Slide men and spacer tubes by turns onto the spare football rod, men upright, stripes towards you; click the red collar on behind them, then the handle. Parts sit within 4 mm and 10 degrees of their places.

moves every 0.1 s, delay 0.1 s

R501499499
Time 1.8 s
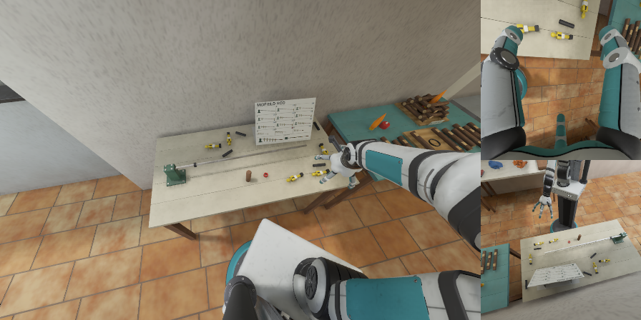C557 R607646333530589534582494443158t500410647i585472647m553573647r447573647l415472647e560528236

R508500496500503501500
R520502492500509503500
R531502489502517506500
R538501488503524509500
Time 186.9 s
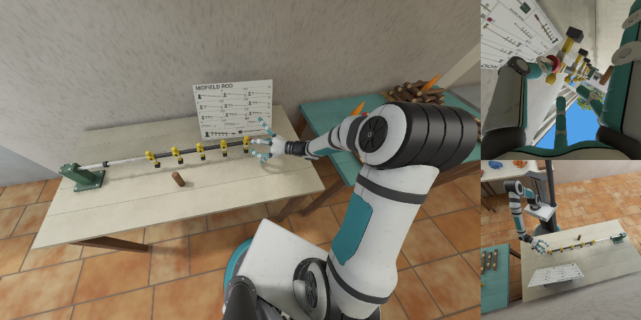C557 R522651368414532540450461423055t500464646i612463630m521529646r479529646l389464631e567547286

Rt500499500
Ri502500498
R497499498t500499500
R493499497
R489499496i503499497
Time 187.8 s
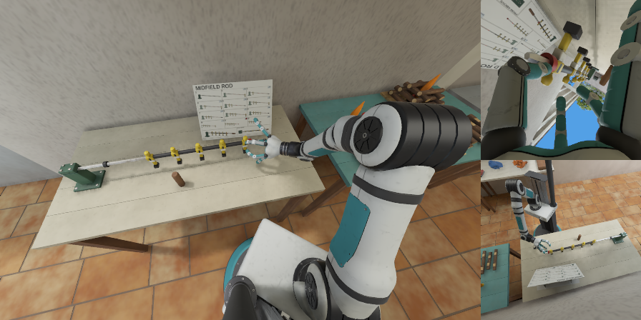C557 R516651367414532540450462422055t500464646i612464630m521529646r479529646l388464630e564546286

R471499493t500499501
R467498492
R467498492
R467499492t500498501
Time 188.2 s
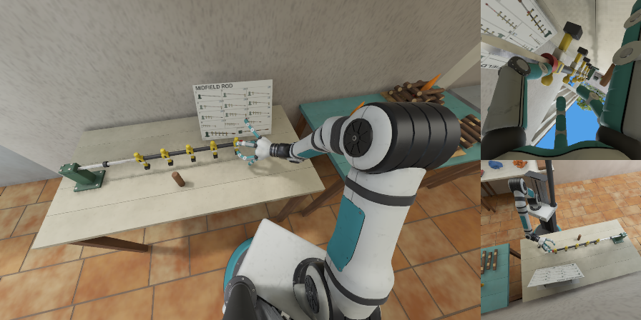C557 R504651365414532540450462423055t500465646i613463629m521529646r479529646l388464630e558545285

R467500492
R466499492i499500500
R467499492
R470499493
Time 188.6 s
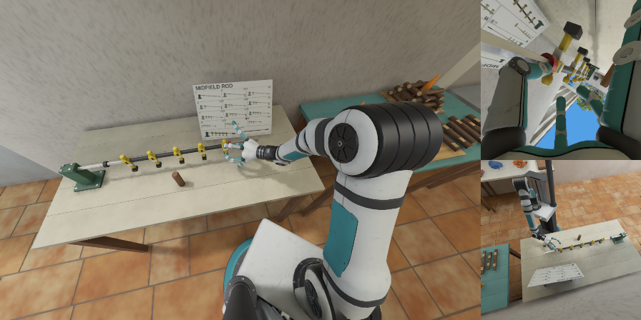C557 R490651362414532540450462423055t500465647i613463629m521529646r479529646l388464630e551545283

R475499494i503499497
R483499495t500498500i504499496
R492499497i504499496
Ri504499496
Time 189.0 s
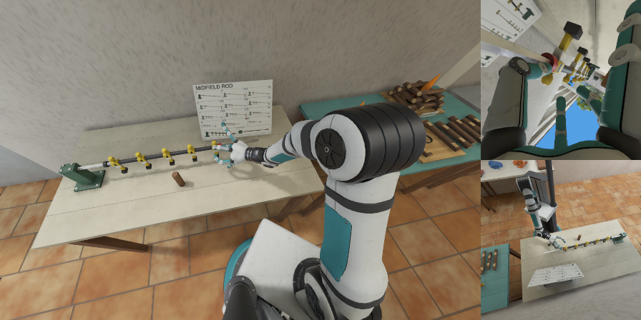C557 R479651360414532540450462423055t500464647i610464632m521529646r479529646l388464630e546544282

hold
Ri504499496
R499499499
R495499498i504499496
R492499498
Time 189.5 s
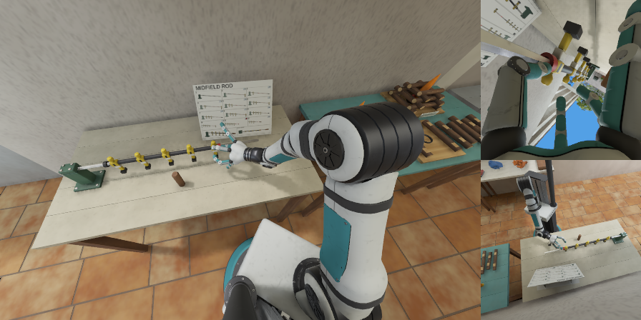C557 R478651360414532540450461423056t500464646i611464631m521529646r479529646l388464630e546545282

R492499498
R492499498
R492499497
R491499497
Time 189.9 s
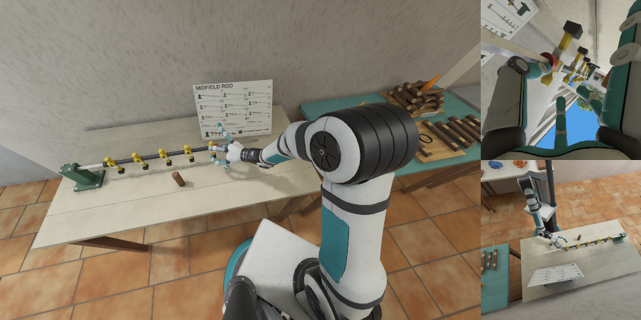C557 R475651359414532540449462423056t500464646i611464631m521529646r479529646l388464630e544545282

R489500497t500500501
R487500497
R485500497
R482500497t500503501
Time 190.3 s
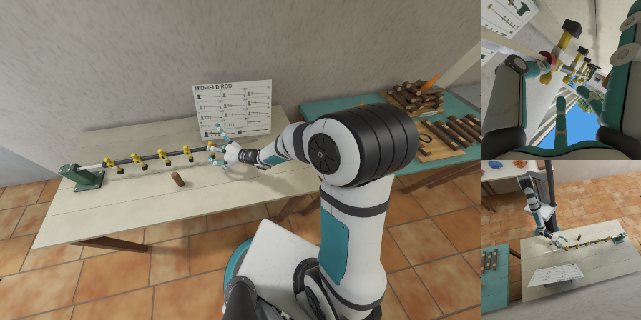C557 R473651359415533542448462424058t500461646i611464631m521529646r479529646l388464630e542544281

R480501497t500505501
R479501498t500507501
Rt500509501
R485502500500494502500t500511500
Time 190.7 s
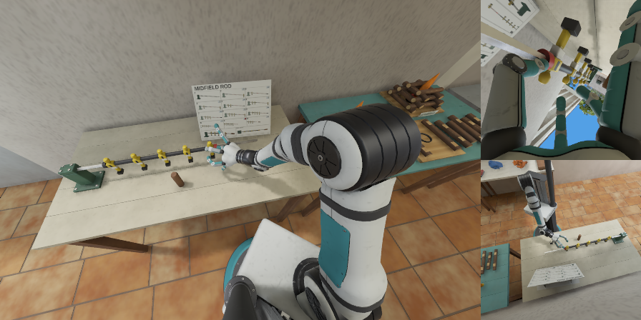C557 R471651358417534544445463425060t500457647i611464631m521529646r479529646l388464630e541544280

R491502502t500513500
R499502504t500514499
R508501505t500513499
R510501504t500512498
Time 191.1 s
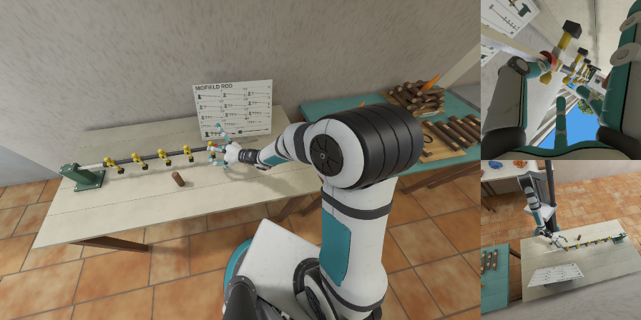C557 R474651359416534542447463424056t500463648i611464631m521529646r479529646l388464630e543543280

hold
R503498498t500505498
Rt500502498
Rt500498499
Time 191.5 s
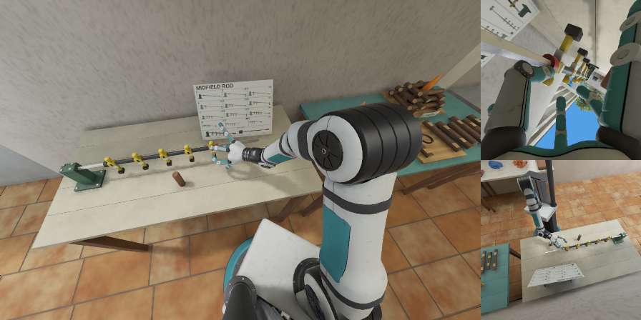C557 R477651359414533539450462422050t500472646i612464631m521529646r479529646l388464630e545544282

Rt500493501
Rt500493501
R502499499
Rt500497500
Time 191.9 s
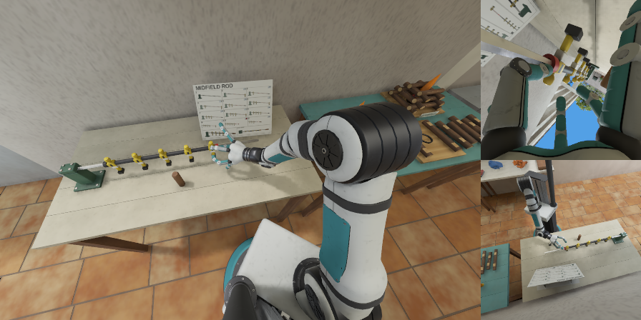C557 R477651359414533539450462422054t500467646i612464630m521529646r479529646l388464630e546545282

R501500499
hold
R500499499
R500498498t500497500m501502500r498502500
R498493492501498499500t500497501
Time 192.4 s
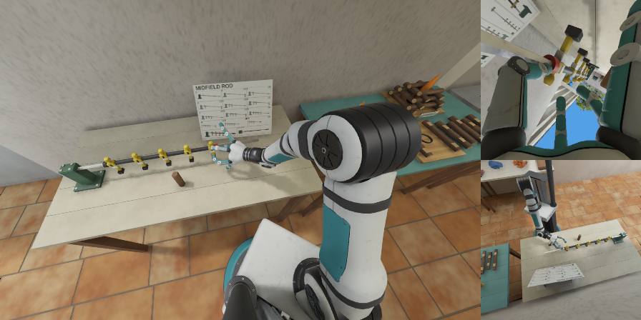C557 R478651359414532539450462422055t500465646i612464630m521529646r479529646l388464630e546545282

R494487484501496496500
R482482476503491489500
R469481471505485482500
R458481469507481480500
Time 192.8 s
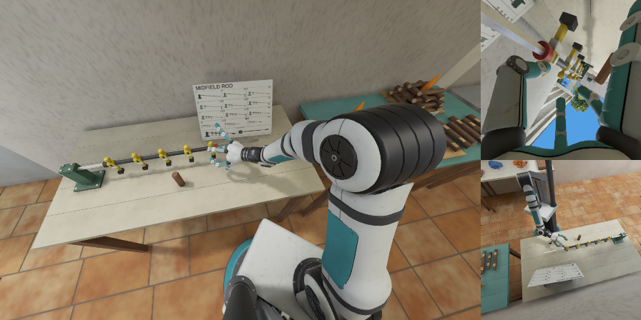C557 R474647353414538534453467418060t500462647i612464630m522531646r477531646l388464630e545540275

R452483468508479482500
R449488469508478485500
R448494471508477486500
R451503476508478486500
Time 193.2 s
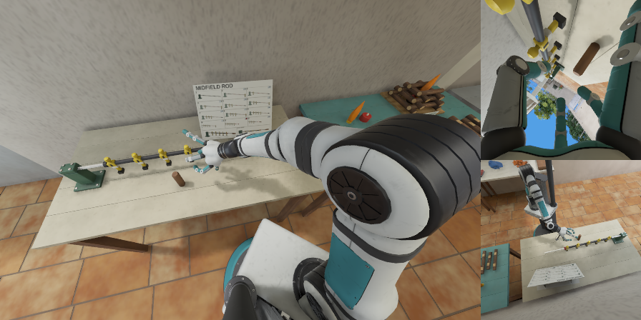C557 R454641340420558515473487405060t500462647i612464630m522531646r477531646l388464630e541536265

R458510482508481486500
R472515488505487490500
R485516494502493494500
R495510498
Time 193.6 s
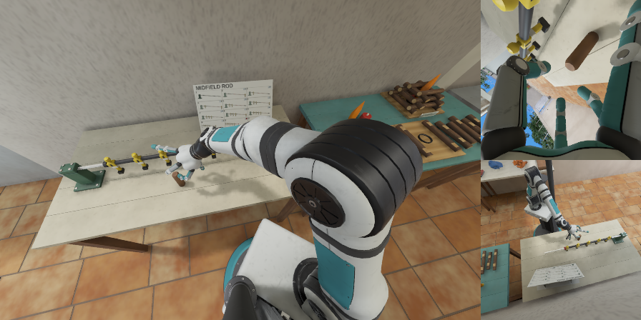C557 R438645332429571502497500400060t500462647i612464630m522531646r477531646l388464630e532540267

R499503499
R501499499500500500500
hold
hold
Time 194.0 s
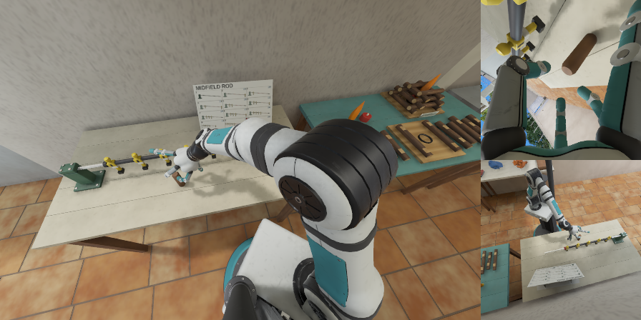C557 R435649331432573500501500400060t500462647i612464630m522531646r477531646l388464630e530541268

hold
hold
R500499499
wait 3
R499508499
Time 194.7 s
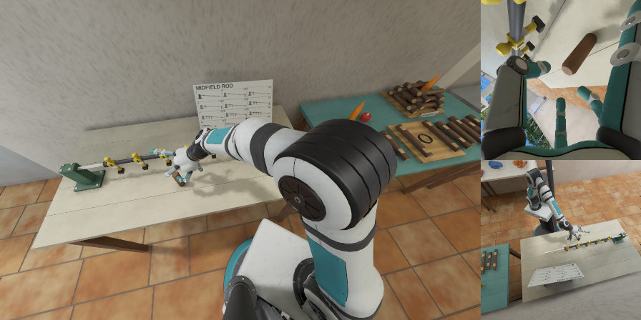C557 R435649331432573499501500400060t500462647i612464630m522531646r477531646l388464630e530541268

R497517499
R495525499
R495527499
R496524499
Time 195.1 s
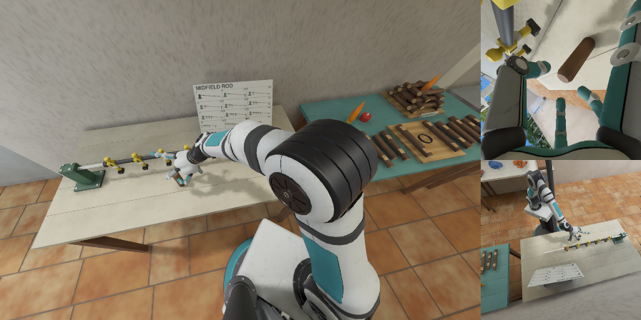C557 R433655331432573499501500400060t500462647i612464630m522531646r477531646l388464630e527544271

R498517499
R499508499
hold
hold
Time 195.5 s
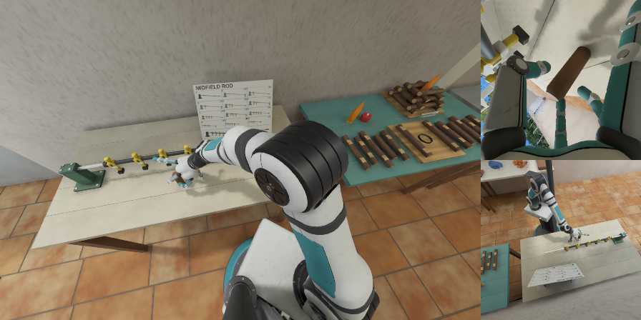C557 R432663331432573499501500400060t500462647i612464630m522531646r477531646l388464630e523547275

hold
Rt500504499i501499499m499498500r502498500l499500499
Rt500508499m497495500r504495500
Rt500511499m495492500r506492500
Rt500511500m494491500r507491500
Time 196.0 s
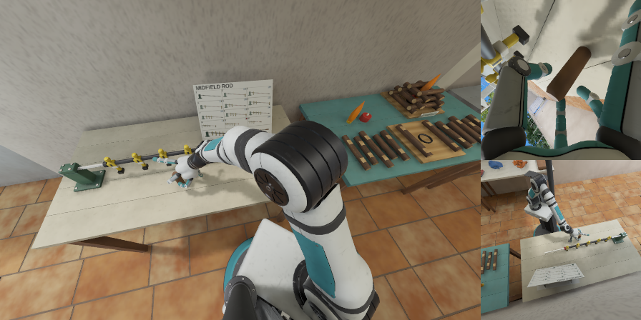C557 R432663331432573499501500400053t500467646i612464630m520528646r479528646l388464630e523547275

Rt500511500m493491500r507491500
Rt500510500m493491500r507491500
Rt500503499m498498499r502497499l499499499
Rt500511494i498501502m494492495r506491495l501500501
